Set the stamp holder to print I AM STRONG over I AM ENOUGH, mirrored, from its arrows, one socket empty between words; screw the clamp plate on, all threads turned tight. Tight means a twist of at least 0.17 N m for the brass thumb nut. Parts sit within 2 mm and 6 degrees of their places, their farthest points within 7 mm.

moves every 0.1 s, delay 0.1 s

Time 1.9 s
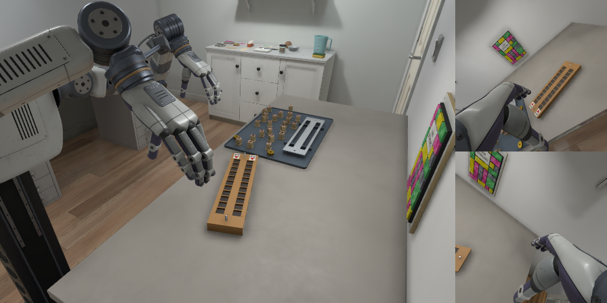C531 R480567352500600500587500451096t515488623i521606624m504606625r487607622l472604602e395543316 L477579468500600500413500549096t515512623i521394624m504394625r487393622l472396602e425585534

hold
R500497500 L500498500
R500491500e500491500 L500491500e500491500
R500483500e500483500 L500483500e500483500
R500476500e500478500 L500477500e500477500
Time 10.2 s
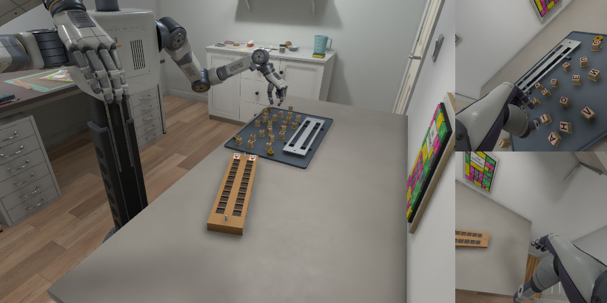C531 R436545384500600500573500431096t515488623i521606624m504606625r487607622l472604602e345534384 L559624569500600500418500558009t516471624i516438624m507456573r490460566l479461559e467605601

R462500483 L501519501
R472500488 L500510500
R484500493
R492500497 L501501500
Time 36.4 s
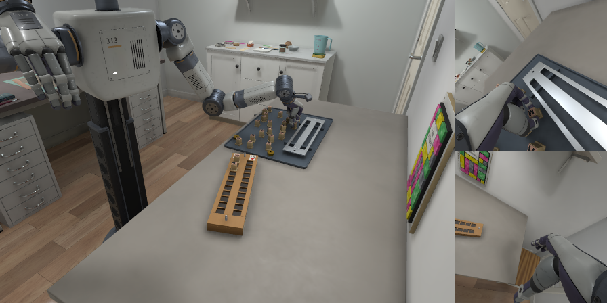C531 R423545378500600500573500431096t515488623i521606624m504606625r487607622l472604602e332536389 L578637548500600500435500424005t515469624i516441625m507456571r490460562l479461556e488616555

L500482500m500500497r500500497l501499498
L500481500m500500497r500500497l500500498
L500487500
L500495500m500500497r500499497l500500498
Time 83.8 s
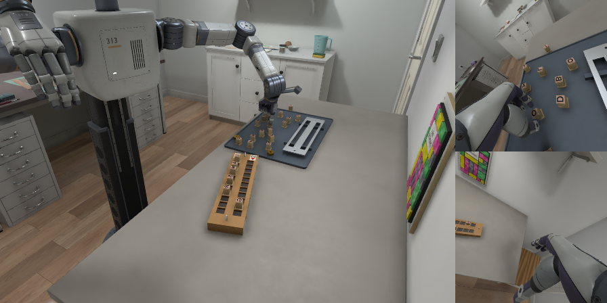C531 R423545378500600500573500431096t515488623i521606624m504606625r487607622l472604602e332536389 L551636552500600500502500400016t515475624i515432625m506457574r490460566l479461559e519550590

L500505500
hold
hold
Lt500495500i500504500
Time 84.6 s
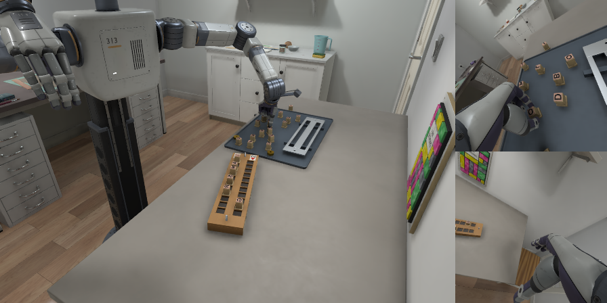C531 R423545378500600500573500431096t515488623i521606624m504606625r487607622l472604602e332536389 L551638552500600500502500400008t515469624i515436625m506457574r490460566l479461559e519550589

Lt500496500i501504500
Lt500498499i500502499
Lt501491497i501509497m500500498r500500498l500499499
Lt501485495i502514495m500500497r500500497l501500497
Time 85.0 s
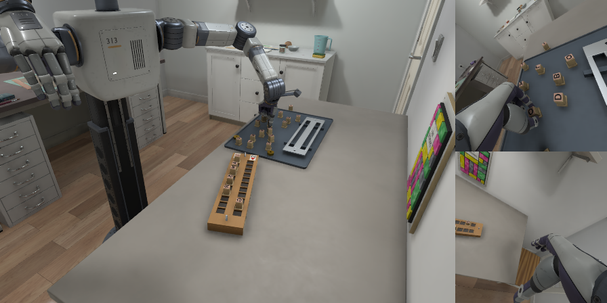C531 R423545378500600500573500431096t515488623i521606624m504606625r487607622l472604602e332536389 L551638552500600500502500400005t515467624i515438625m506457574r490460566l479461559e519550589

Lt501484495i502515495m500500497r500500497l501500497
L500499500i502515495m500500497r500500497l501500497
L500494500m500500497r500500497
L500488500t502484495m500500497r500500497l500500498
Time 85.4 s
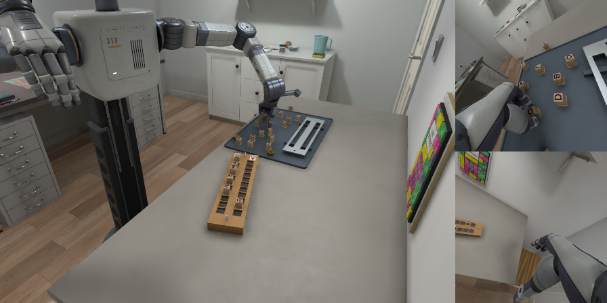C531 R423545378500600500573500431096t515488623i521606624m504606625r487607622l472604602e332536389 L551637552500600500502500400004t515467624i515439625m507457570r490460562l479461555e519550590

L500483500m500500497r500500497l500500498
L500481500
L500487500m500500497r500499497l500499498
L500495500
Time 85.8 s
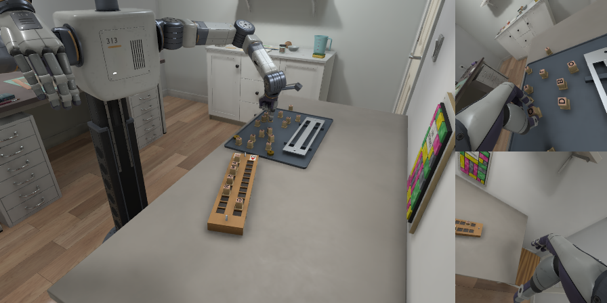C531 R423545378500600500573500431096t515488623i521606624m504606625r487607622l472604602e332536389 L551630552500600500502500400004t515466624i515439625m507456567r490460559l479460553e518548592

Lm500500497
Lm500499498r500499499l500499499
L500500500
hold
Lm500499499r499499499l500499499
hold
L500498500
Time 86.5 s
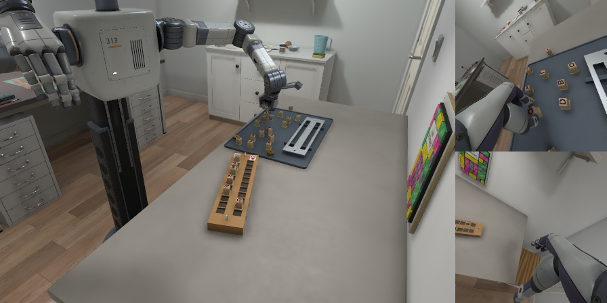C531 R423545378500600500573500431096t515488623i521606624m504606625r487607622l472604602e332536389 L551630552500600500502500400005t515466624i515439625m507455563r490458556l478458551e518548592

L500490500
L499480497500501500500
L495474488500505500500
L490474476500509500500
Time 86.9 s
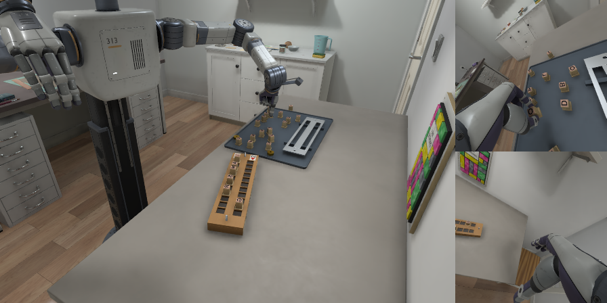C531 R423545378500600500573500431096t515488623i521606624m504606625r487607622l472604602e332536389 L550623550500600500499500400005t515466624i515439625m507455563r490458556l478458551e517547593

L485482460500514500500
L482491448500519500500
L480498443500521500500e519502463
L478500440500522500500e519503457
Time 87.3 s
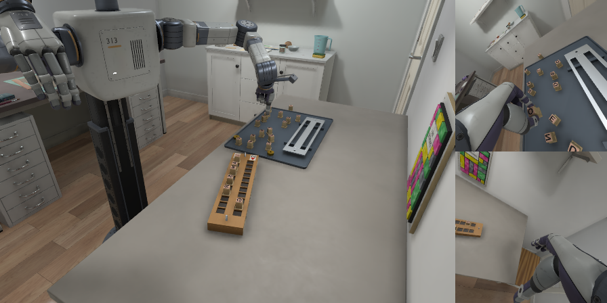C531 R423545378500600500573500431096t515488623i521606624m504606625r487607622l472604602e332536389 L543618530500600500474500403005t515466624i515439625m507455563r490458556l478458551e523548583

L477500440500523500500e518502451
L477501440500523500500
L479500441500522500500
L478500441500522501500
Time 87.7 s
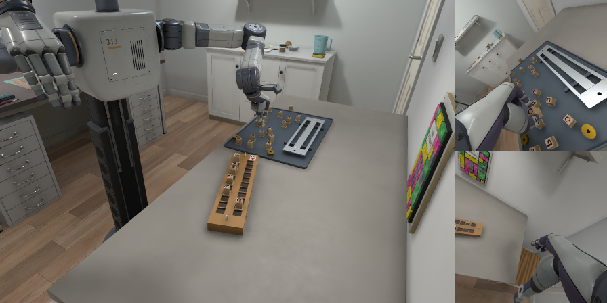C531 R423545378500600500573500431096t515488623i521606624m504606625r487607622l472604602e332537388 L533618504501600500443501418005t515466624i515439625m507455563r490458556l478458551e529549561

L478500441500522501500e505501449
L478500441499522500500e502491446
L478500440499522500500e498489444
L478500441500522500500e494494447
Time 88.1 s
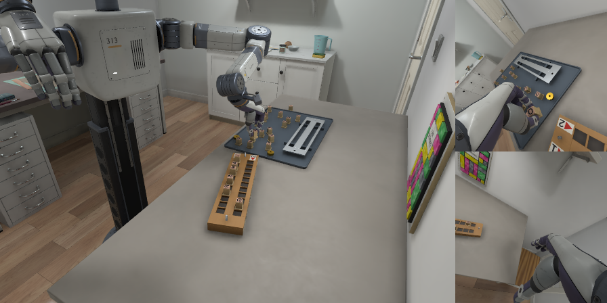C531 R423545378500600500573500431096t515488623i521606624m504606625r487607622l472604602e332536389 L524618479500600500420500440005t515466624i515439625m507455563r490458556l478458551e530547537

L478499440499522500500e491498451
L478500441499522500500e488499453
L478500441499523500500e486498456
L478500441500523500500e483499457
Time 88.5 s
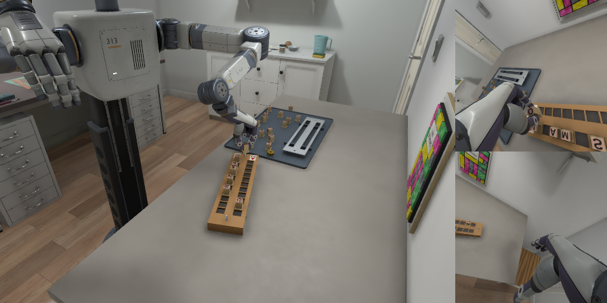C531 R423545378500600500573500431096t515488623i521606624m504606625r487607622l472604602e332536389 L514618453500600500405500470005t515466624i515439625m507455563r490458556l478458551e525547516

L478499441500522500500e481499459
L478500442499522500500e480500463
L479502443499522500500e479505466
L481506447499520500500
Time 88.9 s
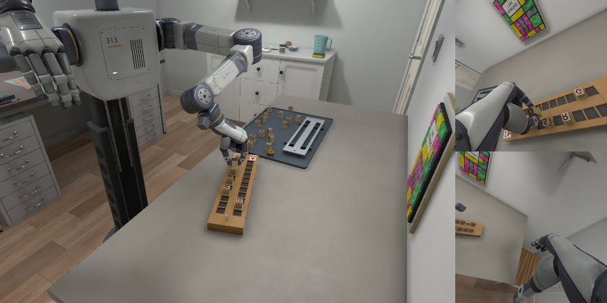C531 R423545378500600500573500431096t515488623i521606624m504606625r487607622l472604602e332536389 L504618428500600501400500503005t515466624i515439625m507455563r490458556l478458551e516547499

L485514460499515500500
L490521472499511500500
L496525486
L499524495499502501500
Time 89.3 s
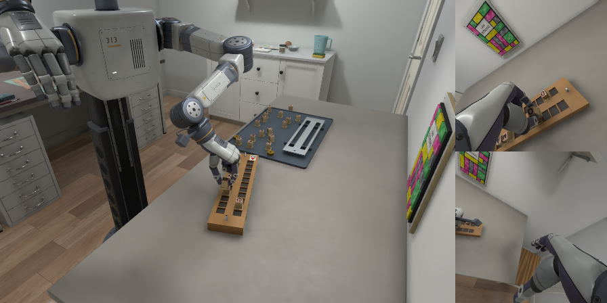C531 R423545378500600500573500431096t515488623i521606624m504606625r487607622l472604602e332536389 L499626415500600501402500519005t515466624i515439625m507455563r490458556l478458551e509553491

L500518500
L501511501
hold
hold
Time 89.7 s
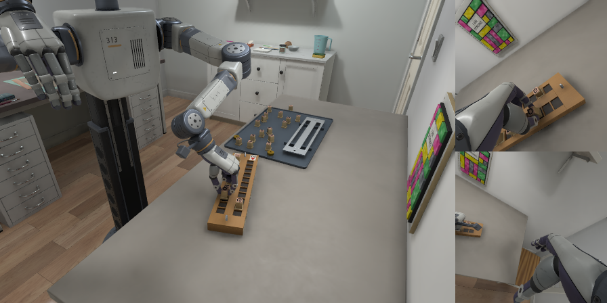C531 R423545378500600500573500431096t515488623i521606624m504606625r487607622l472604602e332536389 L499631415500600500402500520005t515466624i515439625m507455563r490458556l478458551e508556491

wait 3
L500501500
L500503500500499500500
L499505500
L499506500
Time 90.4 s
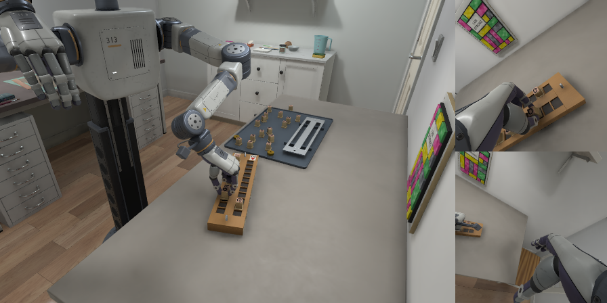C531 R423545378500600500573500431096t515488623i521606624m504606625r487607622l472604602e332536389 L499632415500600500402500519005t515466624i515439625m507455563r490458556l478458551e508557491

L500505500
L500504500
hold
hold
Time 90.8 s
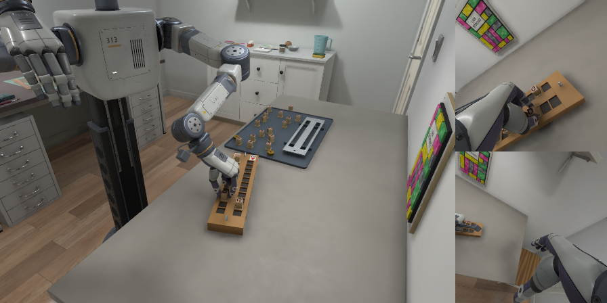C531 R423545378500600500573500431096t515488623i521606624m504606625r487607622l472604602e332536389 L499634415500600500402500519005t515466624i515438625m507455563r490458556l478458551e508558491

Lt502490497i502510497r500499500
Lt500498499i500502499r500499500
Lt500502500i500498500r500501500
Lt500503500i500497500r500501500
Lt500507500i500495500m500500501r500501501l500500501
Li500494500m500502504r500501504l500502504
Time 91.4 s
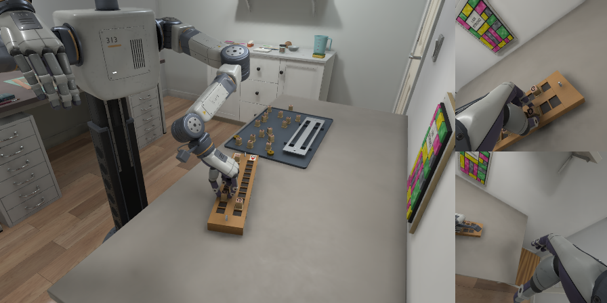C531 R423545378500600500573500431096t515488623i521606624m504606625r487607622l472604602e332536389 L499634415500600500402500519009t515469624i515435625m507455563r490458556l478458551e508558491

Li500497500m500501506r500501503l501503504
Lm499500506r500501506l501501503
L500497500m499500506
L500488500m500501505r500500504l500500502e502490499
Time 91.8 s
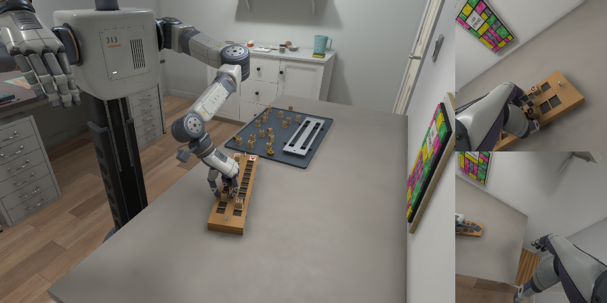C531 R423545378500600500573500431096t515488623i521606624m504606625r487607622l472604602e332536389 L499634415500600500402500519016t515474624i515431625m506456569r490460562l478460555e508558491

L501478502r500500502
L503471510500499499500m500500502r500500502l500500502
L506470520500498500500r500500502
L511479535500496500500l501500502
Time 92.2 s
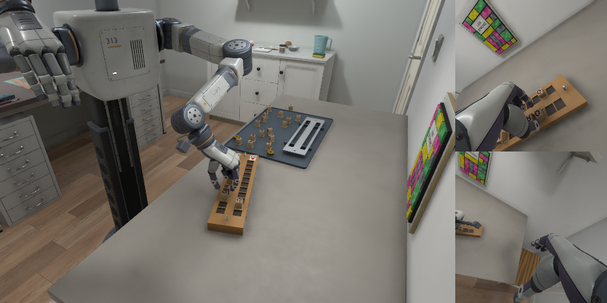C531 R423545378500600500573500431096t515488623i521606624m504606625r487607622l472604602e332536389 L500624417500600499402500518016t515475624i516431625m506457574r490460565l478460557e512551495

L515488548501495500500e525488535
L517495555501494500500e526490542
L518499559500494501500l500500501e524495547
L519501561500494500500e522497551
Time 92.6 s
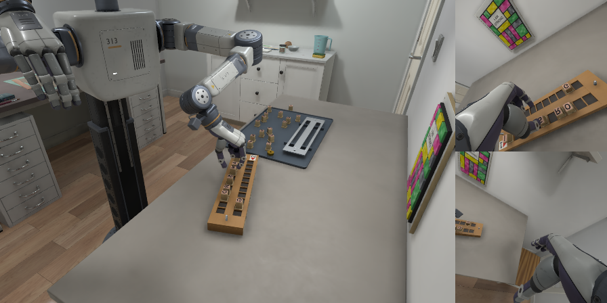C531 R423545378500600500573500431096t515488623i521606624m504606625r487607622l472604602e332536389 L506619438500600500401500511016t515475624i516431625m506457574r490460566l479460559e523547512

L518501560501494500500e518494550
L517501559501494500500
L518500559501493500500
L518500559501494500500e507497557
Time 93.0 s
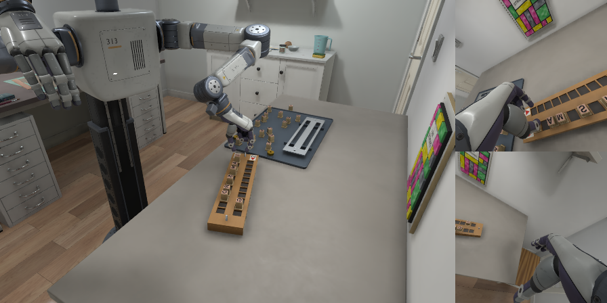C531 R423545378500600500573500431096t515488623i521606624m504606625r487607622l472604602e332537389 L514619464500600499400500502016t515475624i516431625m506457574r490460566l478460559e530546535

L518500560501494500500e504495562
L518500559500494500500e498496562
L518501559500493500500e493497564
L518500560500493500500e487496568
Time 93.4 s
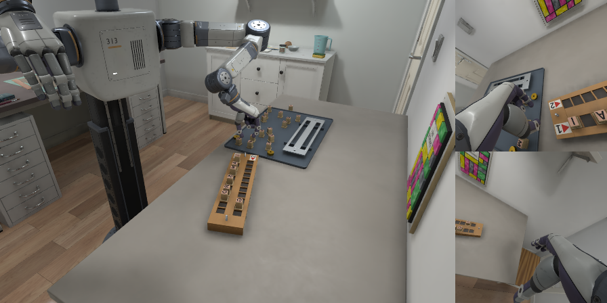C531 R423545378500600500573500431096t515488623i521606624m504606625r487607622l472604602e332536389 L522619489500600499400500493016t515475624i516431625m506457574r490460566l478460559e529544562

L518500560501494500500
L518500559501494500500
L518500559500494500500
L518500560500494500500
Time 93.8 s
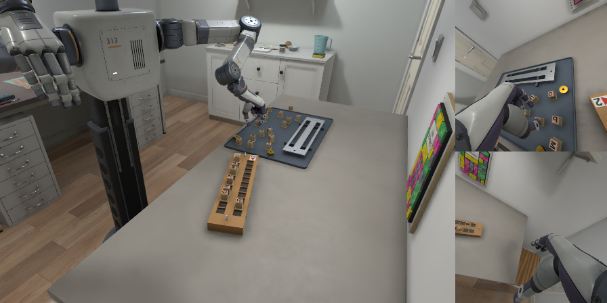C531 R423545378500600500573500431096t515488623i521606624m504606625r487607622l472604602e332536389 L530619515500600500401500483016t515475624i516431625m506457574r490460566l478460559e518544592

L517500559500493500500
L518500559501493500500
L518500560501494500500e447504546
L518501560500494500500
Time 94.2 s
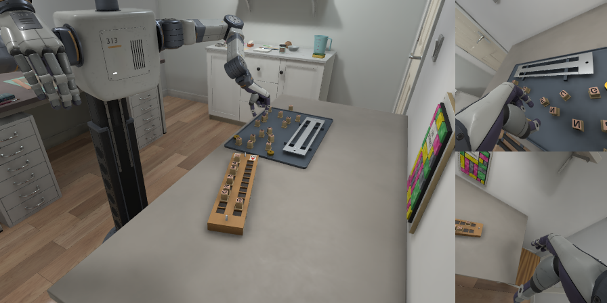C531 R423545378500600500573500431096t515488623i521606624m504606625r487607622l472604602e332536389 L538619540500600500403500474016t515475624i516431625m506457574r490460566l478460559e497545615

L517503556500494500500
L515509550500495500500
L511515537500496499500
L507521523
